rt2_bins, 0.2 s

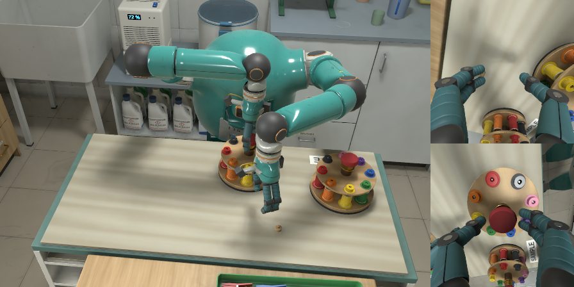R 406 -23 139, 0 0 -100, -94 34 0, 56, tips 0 -37 146, 12 36 146, -12 36 146. L 584 -4 89, 0 0 -100, -96 -27 0, 60, tips 0 39 145, 12 -38 146, -12 -38 146. Base. Camera 1326 -158 920, -76 3 -65, 3 100 1

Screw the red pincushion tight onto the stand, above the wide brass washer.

0 128 128 128 126 128 210 140 128 128 128 128 128 128 128 128 128 128 128 128 128 128 128 133 128 128 128 128 128 128 128 128 128 128 128 128
